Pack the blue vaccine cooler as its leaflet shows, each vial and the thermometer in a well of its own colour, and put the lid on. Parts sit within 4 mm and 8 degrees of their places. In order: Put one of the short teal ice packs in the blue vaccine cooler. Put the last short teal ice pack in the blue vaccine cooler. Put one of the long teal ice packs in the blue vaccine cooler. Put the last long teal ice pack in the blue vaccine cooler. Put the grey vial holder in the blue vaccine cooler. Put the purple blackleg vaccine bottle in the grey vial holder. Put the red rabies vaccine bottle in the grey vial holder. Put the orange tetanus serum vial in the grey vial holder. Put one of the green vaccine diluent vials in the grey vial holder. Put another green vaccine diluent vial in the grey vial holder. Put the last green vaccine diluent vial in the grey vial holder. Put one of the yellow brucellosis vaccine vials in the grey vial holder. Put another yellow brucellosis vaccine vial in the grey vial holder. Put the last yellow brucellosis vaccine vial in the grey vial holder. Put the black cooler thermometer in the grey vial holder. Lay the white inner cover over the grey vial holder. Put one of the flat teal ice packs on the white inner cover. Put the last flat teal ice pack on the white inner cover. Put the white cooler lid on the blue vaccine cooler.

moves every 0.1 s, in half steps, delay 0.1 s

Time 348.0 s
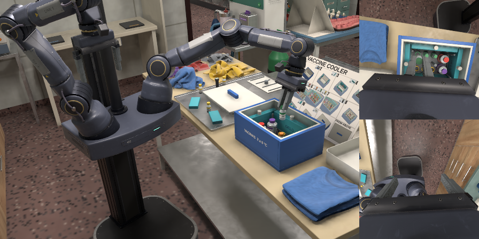C528 R432596510500600500423500436110e364557544 L582668556469594485454499589015e546606622

L498602501
L498596501499500498500
L498586501
L498560501
L497536499
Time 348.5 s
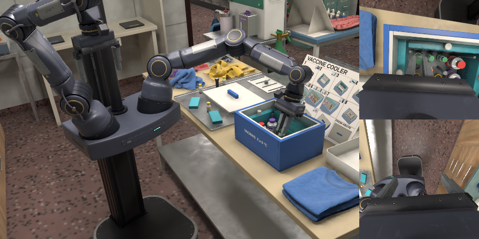C528 R432596510500600500423500436110e364557544 L582692556470594485455500589015e549617622

L498516501
hold
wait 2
L496502500
L495508498e503512501
L497512499
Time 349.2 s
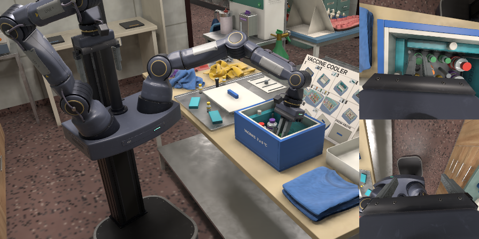C528 R432596510500600500423500436110e364557544 L582695556470594485455500589015e549618622

L498512501
L498514501
L498516501
L498518501
L498518501
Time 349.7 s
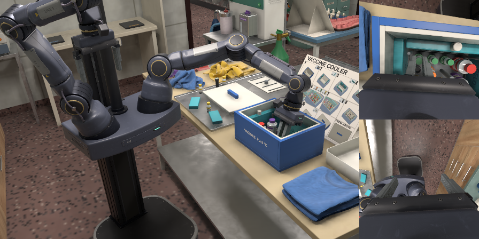C528 R432596510500600500423500436110e364557544 L582699556470594485455500589015e550621621

hold
L498502501
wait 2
L498498501500500500514
L498498501500500500511
hold
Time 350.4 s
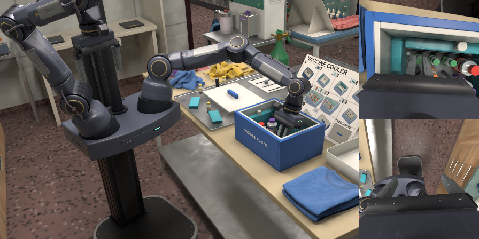C528 R432596510500600500423500436110e364557544 L582701556470594485455500589016e550622621

hold
L498488501
L498470501
L498444501
L497422503
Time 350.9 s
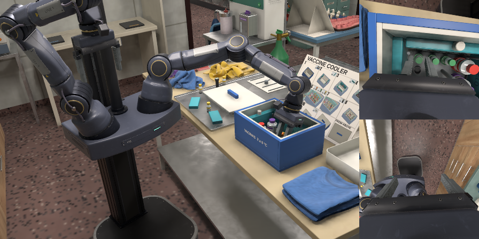C528 R432596510500600500423500436110e364557544 L582697556470594485455500589029e550619622

L495410518499496498500
L489406540501490497500
L485418568503484497500e476434572
L480446592503478497500e468438589
L478474607503476497500
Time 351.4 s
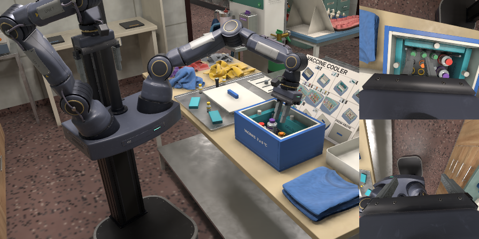C528 R432596510500600500423500436110e364557544 L580676566474595483448500585026e544602636

L477492614503474497500
L477504614503474497500
L478510615505472496500
L477510614505472498500
L477510614505474498500
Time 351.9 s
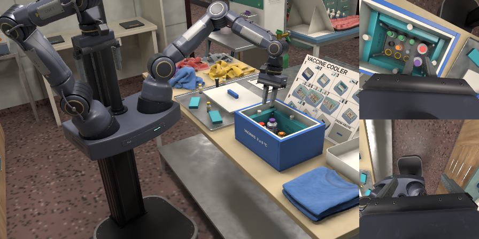C528 R432596510500600500423500436110e364557544 L574676598482597481427500568026e530588656

L476510616505474498500e442464551
L477508614505474496500
L477508614505474496503
L477510614505474498500
L475510614505474498500
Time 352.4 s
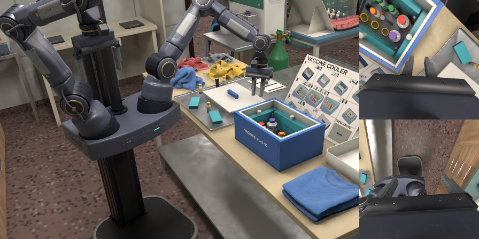C528 R432596510500600500423500436110e365557544 L569679625490598481414500551026e515579667

L476510612505474498500
L477510614505472498500
L476510616506472499500
L478510615506474499500e469496523
L477510614506474499500
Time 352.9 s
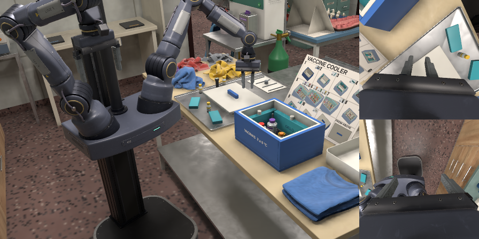C528 R432596510500600500423500436110e365557544 L563682655495599484404500528029e505575671

L475510614506474499500
L477510614506474499503e487500510
L477510614506474499500e495502504
L476510612506474499500e501506506
L475510614506472499500e504510509
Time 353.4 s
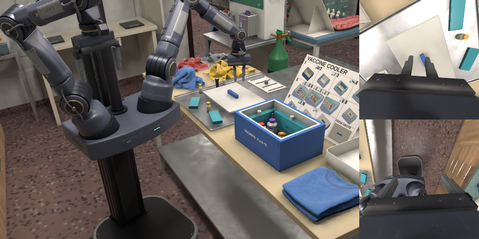C528 R432596510500600500423500437110e364557544 L558685685499599489400500505029e501576675

L476510616506472499500e506516517
L477510614506474499500e509522520
L475510614507474501500
L475510614507472501500
L475512614507472501500
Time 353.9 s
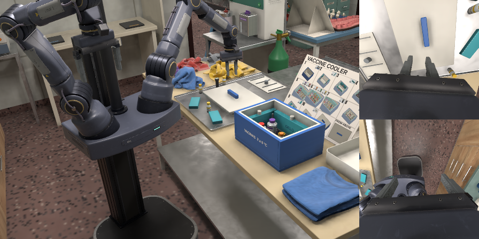C528 R432596510500600500423500436110e364557544 L552688715501600494402500480032e503583681

L476514612507474501500
L474520613507474501500
L476526598505478502500
L482536576505482502500
L490534546504488500500
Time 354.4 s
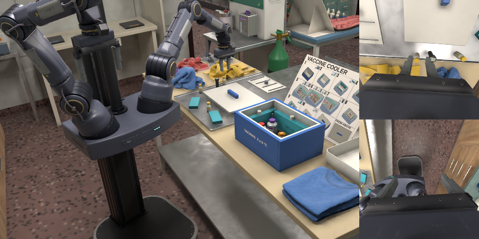C528 R432596510500600500423500436110e364557544 L546695745500600499410500457032e504597692

L497516517
hold
L499496498
hold
hold
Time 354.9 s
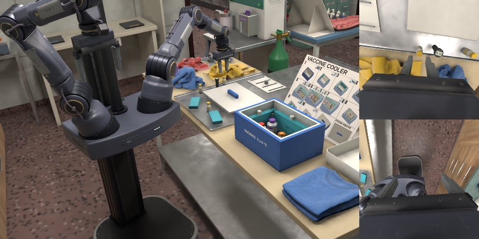C528 R432596510500600500423500436110e364557544 L546697748500600500411500455032e504600693

hold
L501500497
hold
L501498497
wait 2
L498522496
L498546495
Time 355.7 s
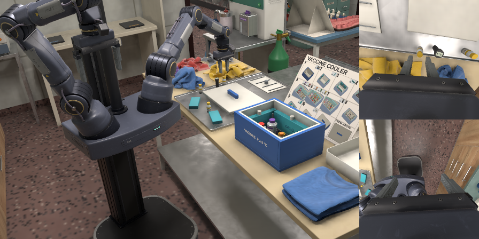C528 R432596510500600500423500436110e364557544 L546698747500600500411501455032e504601693

L498550495
L497536499
L497518499
hold
hold
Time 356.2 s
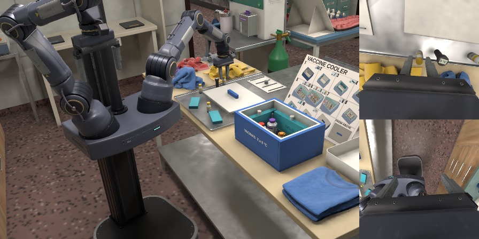C528 R432596510500600500423500436110e364557544 L546707747500600500411500455032e505605695

L500496500500500500468
hold
hold
hold
hold
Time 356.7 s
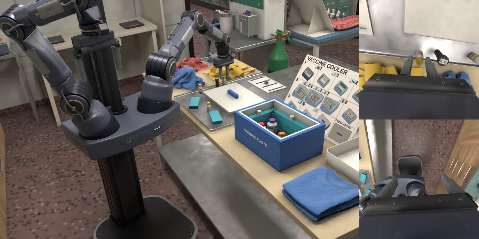C528 R432596510500600500423500436110e364557544 L546707747500600500411500455018e505605695

L497498499
hold
hold
hold
L499474498
L500446496
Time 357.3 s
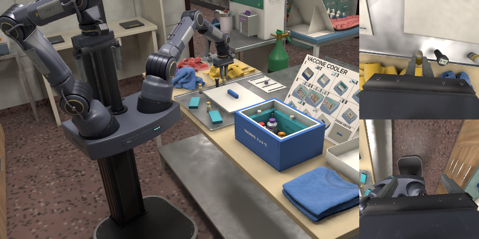C528 R432596510500600500423500436110e364557544 L546704747500600500411500455015e505604695

L502416486500496500500
L506404469500490500500
L513408446500484500500
L520424423498480501500
L524444408498476501500
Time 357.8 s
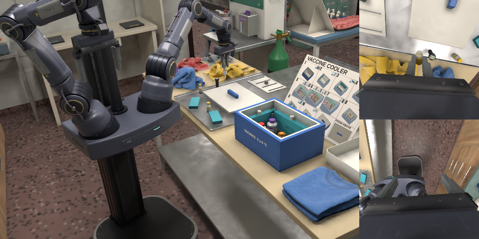C528 R432596510500600500423500437110e364557544 L549684736500600500416501446015e504587684

L526460398500472500500
L528474393500470500500
L529478390498470501500
L528482391498470501500
L528482391500470500500
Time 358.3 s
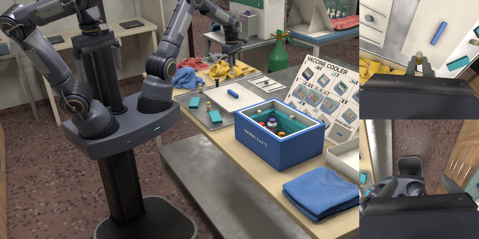C528 R432596510500600500423500436110e364557544 L556677709500600500433500426015e506574669

L529484388500470500500
L528484393500470500500e496478462
L528484393498470501500
L527482395498470501500
L528482393499470498500
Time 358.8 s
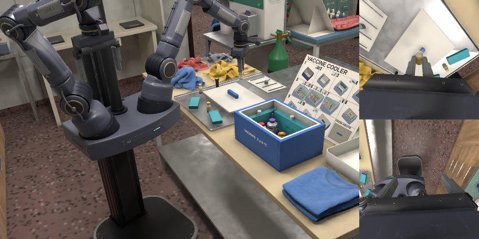C528 R432596510500600500423500436110e365557544 L565672678500600500458500409015e505568658

L528484393499470498500
L527484394500470500500
L528482391498470501500
L528482391498470501500
L528484393500470500500
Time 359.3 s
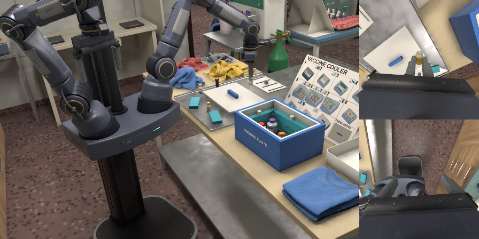C528 R432596510500600500423500436110e365557544 L572669652500600500481500402015e507566651

L528484393500470500500
L529484390499470498500
L527484395499470498500
L527484395499470498500e533516481
L527482394498470501500
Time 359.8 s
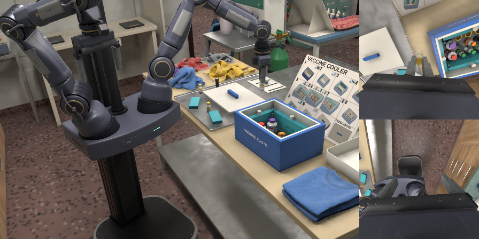C528 R432596510500600500423500436110e364557544 L579665624500600501508501400015e514568645

L527484394498470501500
L528488393500470500500
L527494394499470498500
L527510395499470498500
L524532403499472498500
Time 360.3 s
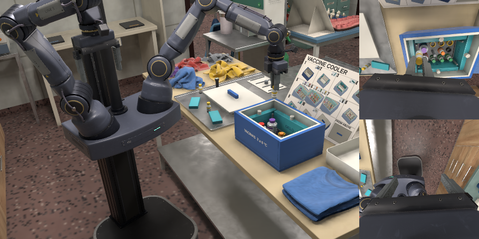C528 R432596510500600500423500436110e364557544 L588665593500600500537500407015e525575634

L519564426500480500500
L514588452499486498500
L505602478499492498500e541550479
L499604494
L498584501
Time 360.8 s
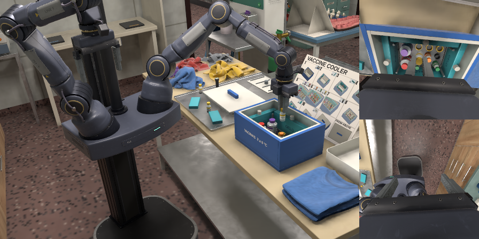C528 R432596510500600500423500436110e364557544 L590686584500600501545501411015e536588625

L498560501
L498528501
L496510502
hold
hold
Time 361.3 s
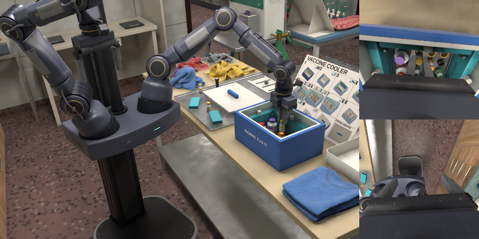C528 R432596510500600500423500436110e364557544 L590695584500600500545500411015e539592624

L498496501
hold
L496496502
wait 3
L499504503
L499510503
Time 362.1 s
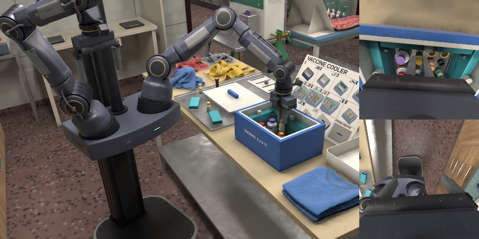C528 R432596510500600500423500436110e364557544 L590695584500600500545500411015e539591624

L499512503
L499512503
L499514503
L498516501
L498518501
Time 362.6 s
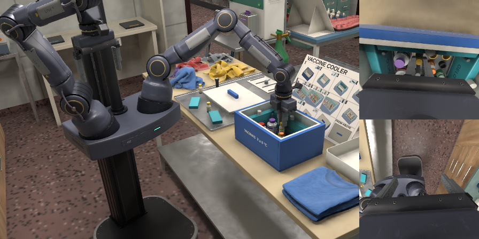C528 R432596510500600500423500436110e364557544 L590699585500600500545500411015e540594623

L498518501
L498512501
hold
hold
hold
hold
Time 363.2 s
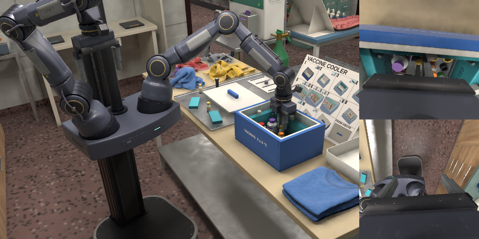C528 R432596510500600500423500436110e364557544 L590702585500600500545500411015e541595623

hold
hold
L497500499
hold
hold
L498500501500500500515
L498500501500500500511
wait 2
L498488501
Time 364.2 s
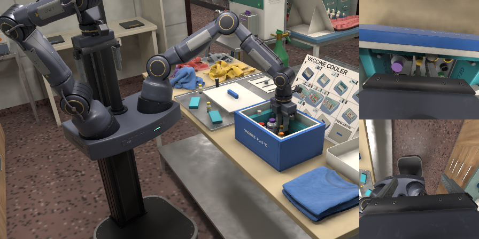C528 R432596510500600500423500436110e364557544 L590702585500600501545501411026e541595622

L498470501
L496448502
L495428504
L488416517e470454527
L475410538
